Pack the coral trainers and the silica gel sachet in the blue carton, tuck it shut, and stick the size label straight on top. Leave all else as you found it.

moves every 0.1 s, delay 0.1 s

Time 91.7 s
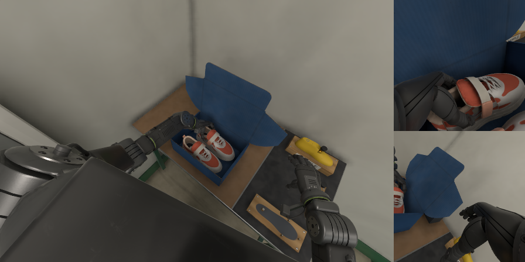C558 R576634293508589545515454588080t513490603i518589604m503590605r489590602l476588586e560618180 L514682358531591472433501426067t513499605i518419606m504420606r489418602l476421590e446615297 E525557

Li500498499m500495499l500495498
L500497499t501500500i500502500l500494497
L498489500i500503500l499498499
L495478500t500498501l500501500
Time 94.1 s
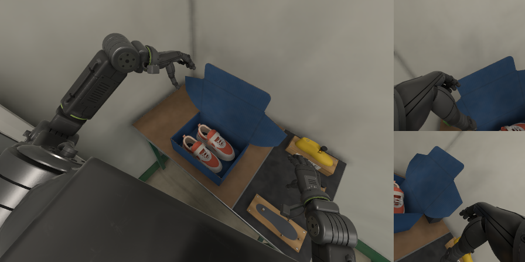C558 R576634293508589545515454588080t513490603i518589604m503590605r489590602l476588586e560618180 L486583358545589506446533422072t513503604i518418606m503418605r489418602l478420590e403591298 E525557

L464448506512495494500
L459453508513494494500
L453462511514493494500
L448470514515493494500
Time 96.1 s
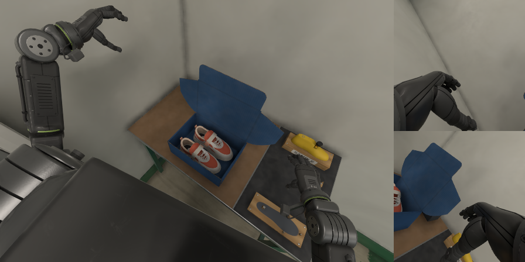C558 R576634294508589545516454587080t513490603i518589604m503590605r489590602l476588586e560618181 L442563374554566552471573438072t513503604i518418606m503419605r489418602l478420590e404602285 E525557

B507540437
B508544431
B509547426
B509548422
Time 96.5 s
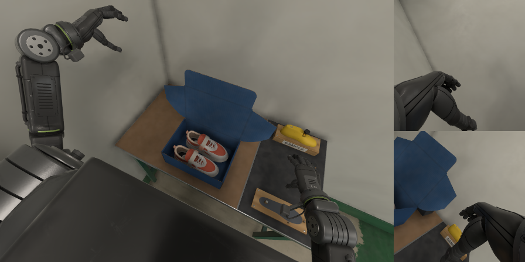C558 R577634294508589545515454587080t513490603i518589604m503590605r489590602l476588586e560618181 L442563374554566552471573438072t513503604i518418606m503419605r489418602l478420590e404602285 E525557

B509549421
B509550421
B509549423
B509547426
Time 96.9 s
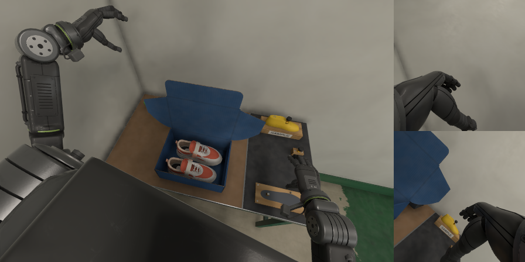C558 R577634293508589545515454588080t513490603i518589604m503590605r489590602l476588586e561618181 L442563374554566552471573438072t513503604i518418606m503419605r489418602l478420590e405602284 E525557

B508544431
B507540437
B506535444
B505530452
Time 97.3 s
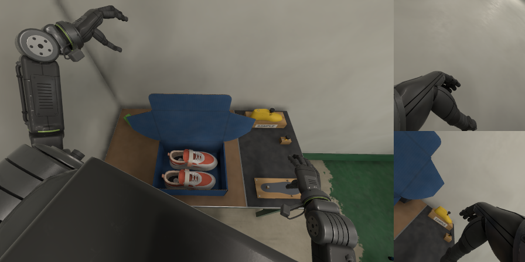C558 R577634293508589545515454588080t513490603i518589604m503590605r489590602l476588586e561618180 L442564374554566552471573438072t513503604i518418606m503419605r489418602l478420590e405602284 E525557

B503524462
B502517473
B501510484
R501500498500500500500
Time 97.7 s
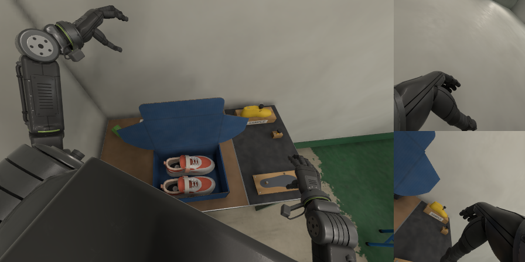C558 R577634293508589545515454588080t513490603i518589604m503590605r489590602l476588586e561618180 L442564373554566552471573438072t513503604i518418606m503419605r489418602l478420590e405602283 E525557

hold
hold
hold
hold
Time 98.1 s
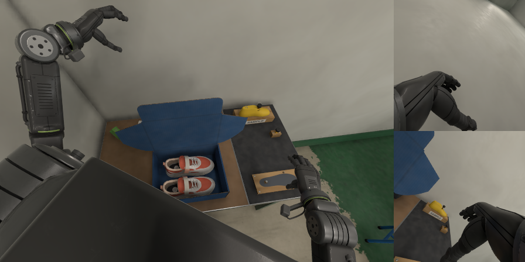C558 R576634293508589545515454588080t513490603i518589604m503590605r489590602l476588586e560618181 L442563374554566552471573438072t513503604i518418606m503419605r489418602l478420590e404602284 E525557

hold
hold
hold
hold
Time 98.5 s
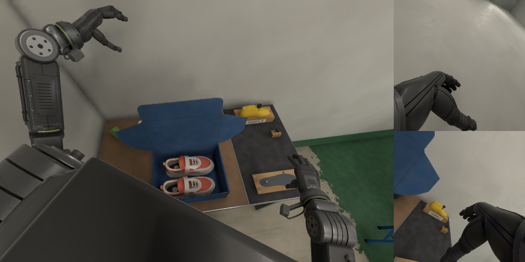C558 R577634293508589545515454588080t513490603i518589604m503590605r489590602l476588586e561618180 L442563374554566552471573438072t513503604i518418606m503419605r489418602l478420590e405602284 E525557

R501502499 L501501498
R500507499e500507500 L500506499e500507500
R500514499e500515500 L500514499e500515500
R500522499e500522500 L500521499e500522500
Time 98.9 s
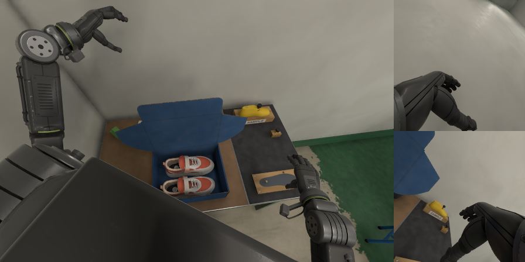C558 R576635294508589545515454588080t513490603i518589604m503590605r489590602l476588586e560618181 L442564374554566552471573438072t513503604i518418606m503419605r489418602l478420590e405603284 E525557

R501528499e499525499 L501527498e501527498
R501531499e499525499 L501530498e502529497
R501529498e499525499 L501529498e501528498
R500526498e500525499 L501526498e500526499
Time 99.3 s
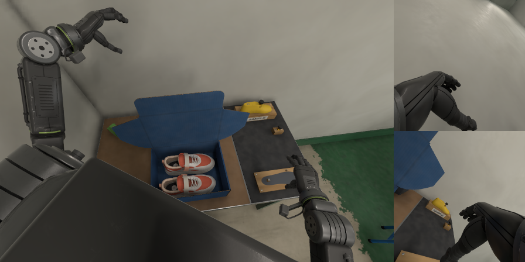C558 R577636293508589545515454588080t513490603i518589604m503590605r489590602l476588586e560618180 L442565374554566552471573438072t513503604i518418606m503419605r489418602l478420590e405603283 E525557

R500525499e500526500 L500525499e500525500
R500523499e500526500 L500523499e499525501
R500525499e500526500 L500524499e500526501
R501525499e500526500 L501524498e500526500
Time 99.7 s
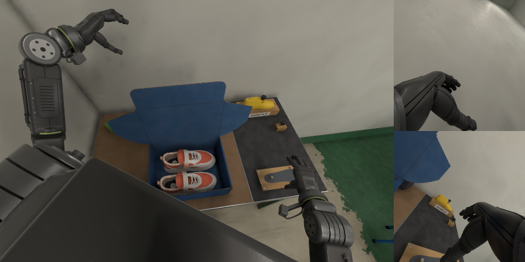C558 R576636293508589545515454588080t513490603i518589604m503590605r489590602l476588586e560618180 L442565374554566552471573438072t513503604i518418606m503419605r489418602l478420590e405603283 E525557

R501525499e500526500 L501524498e500526500
R501525499e500526500 L501524498e500525500
R500525499e500526500 L500524499e500525500
R500525499e500525500 L500524499e500525500
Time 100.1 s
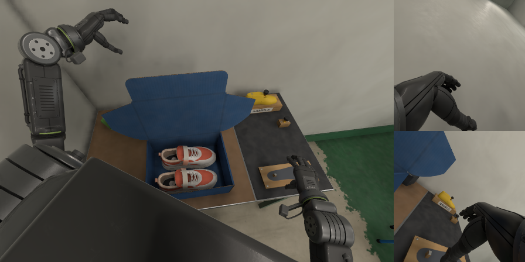C558 R577636293508589545515454588080t513490603i518589604m503590605r489590602l476588586e560618180 L442565374554566552471573438072t513503604i518418606m503419605r489418602l478420590e405603283 E525557

R500523499e500525500 L500523499e499524501
R500519499e501525501 L501519498e498522503
R501512499e501519501 L501512498e498516503
hold
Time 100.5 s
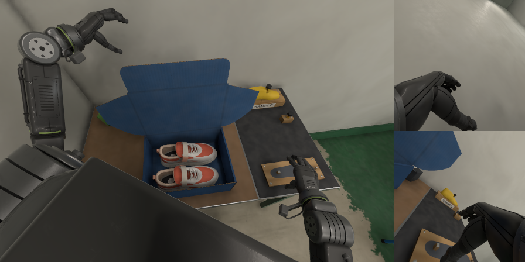C558 R576635293508589545515454588080t513490603i518589604m503590605r489590602l476588586e560618180 L442565374554566552471573438072t513503604i518418606m503419605r489418602l478420590e405603284 E525557

hold
hold
hold
Lt500501500i499499499m500505499r500501500
Lt500503500i498496499m500523493r500515498l499503501
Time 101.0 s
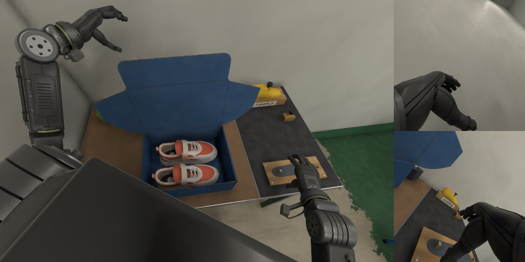C558 R577634294508589545515454588080t513490603i518589604m503590605r489590602l476588586e560618181 L442563374554566552471573438072t513503604i518418606m503419605r489418602l478420590e404602284 E525557

Lt500506500i496494499m501540476r501539485l502528501
Lt500506499i496494499m502537462r502546465l505546483
Lm501522468r502531459l505541463
Lr501512471l502520462
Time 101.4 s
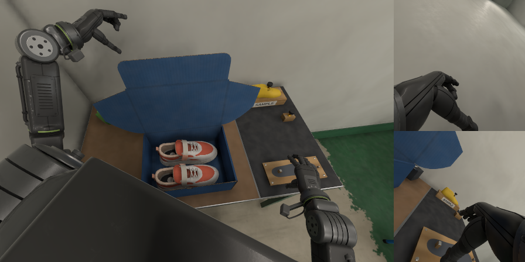C558 R577634293508589545515454588080t513490603i518589604m503590605r489590602l476588586e560618181 L442563374554566552471573438062t513509604i515412604m504457583r490455588l480448591e405602284 E525557

Lm501502494l500502476
Lm500500496l500498492
L500501500500501501500t500493501i500502501r500500496l500499496
L499515506501503507500t500492501i500504501m500500498
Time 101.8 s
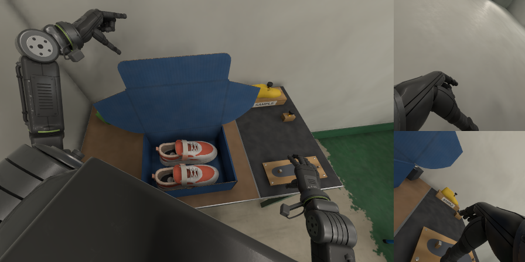C558 R577634293508589545515454588080t513490603i518589604m503590605r489590602l476588586e560618181 L442563374554566552471573438060t513510603i513411604m505464565r491467559l482467552e405602284 E525557

L497530513501506513500i500504501
R500500499 L495542517502509517500i500505501
L493546518502510519500t500497501i500504501l501500500
L491547515502510520500t500490501i500511502m500500498r500499498l501500499
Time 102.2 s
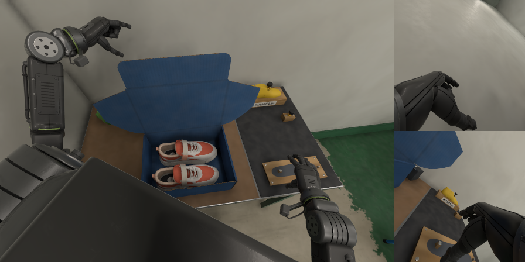C558 R577634294508589545515454588080t513490603i518589604m503590605r489590602l476588586e560618181 L441572378549572549459569441050t513502604i513416605m505463563r491467556l482467550e404601285 E525557

L490547513502510520500t500501500i500502500m500500499r501500500l501500500
L489547510502510520500t500503499m500500501
L488547509502510520500m500500501r500500501
L486547507502509520500
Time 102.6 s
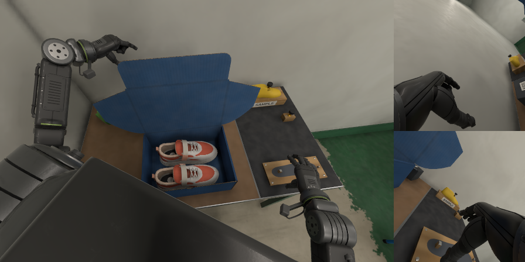C558 R577634293508589545515454588080t513490603i518589604m503590605r489590602l476588586e560618181 L437590383537581546437558449045t513500605i513421606m505464562r492466555l482467550e403600286 E525557

L484548504502509520500
L483549502502510520500
L482549499502510520500
L480549497502510520500
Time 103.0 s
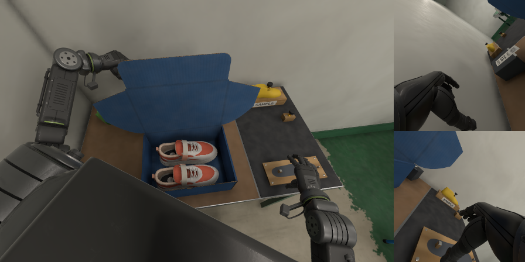C558 R577634293508589545515454588080t513490603i518589604m503590605r489590602l476588586e560618181 L430609385520587544417540460048t513502604i513420606m505463562r492466556l482467550e402598288 E525557

L478549495502510520500
L477550493501510520500
L476550491501509520500
L474550489502509520500
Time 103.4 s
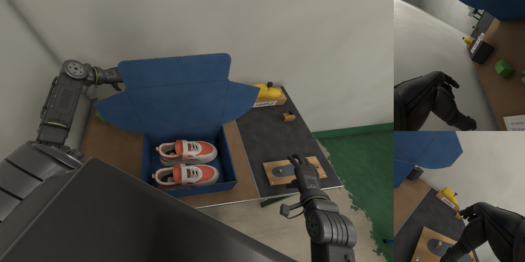C558 R577634293508589545515454588080t513490603i518589604m503590605r489590602l476588586e560618181 L422627384505589545406519472048t513502604i513420606m505463562r492466556l482467550e402598287 E525557

L475548488502509519500
L482532491501506513500
L491516494
hold
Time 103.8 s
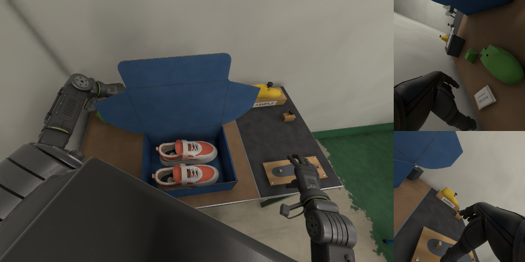C558 R577634293508589545515454588080t513490603i518589604m503590605r489590602l476588586e560618181 L414641381493588546402502481048t513502604i513420606m505463562r492466556l482467550e402599286 E525557

hold
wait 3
L501498499
hold
L501498499
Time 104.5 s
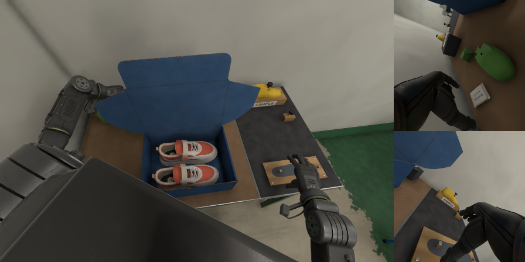C558 R577634293508589545515454588080t513490603i518589604m503590605r489590602l476588586e560618181 L414643381491588546402500481048t513502604i513420606m505463562r492466556l482467550e402599286 E525557

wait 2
L503508501
L505518504
L507526506
L508527507
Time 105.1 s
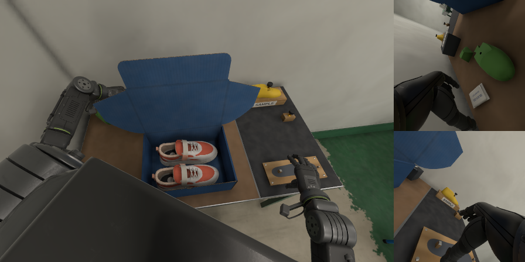C558 R577634294508589545515454588080t513490603i518589604m503590605r489590602l476588586e560618181 L414645381491588546402500481048t513502604i513420606m505463562r492466556l482467550e403599287 E525557

L507524505
L505519503
L503515500
L501512499
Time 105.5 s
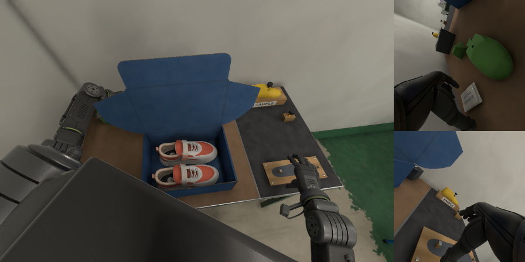C558 R576634293508589545515454588080t513490603i518589604m503590605r489590602l476588586e560618180 L416654384491588546402500481048t513502604i513420606m505463562r492466556l482467550e408602290 E525557

L500507499
L500503499
hold
hold
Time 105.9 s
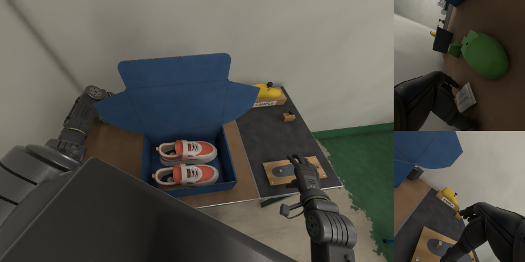C558 R576634294508589545515454588080t513490603i518589604m503590605r489590602l476588586e560618181 L416657384491588546402500481049t512503604i512419605m505463562r492466556l482467550e409603291 E525557

L501486498
L501471496t501499501
L501458494
L501456493
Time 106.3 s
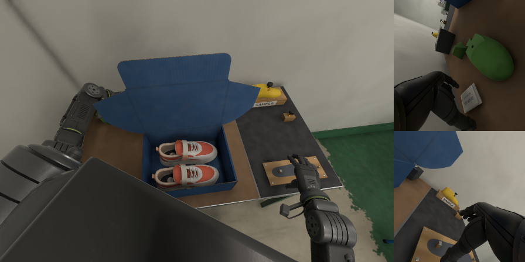C558 R577634293508589545515455588080t513490603i518589604m503590605r489590602l476588586e560618180 L417650383491588546402500481048t513502605i513419605m505463562r492466556l482467550e406601288 E525557

L502469495
hold
L501495499
hold
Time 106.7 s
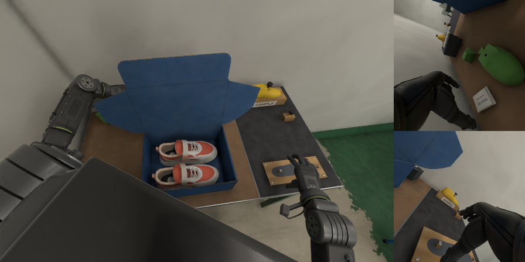C558 R577634293508589545515454588080t513490603i518589604m503590605r489590602l476588586e560618181 L417642382491588546402500481048t513502605i513419605m505463562r492466556l482467550e403599287 E525557

hold
L500509500
L500519502
L500527503
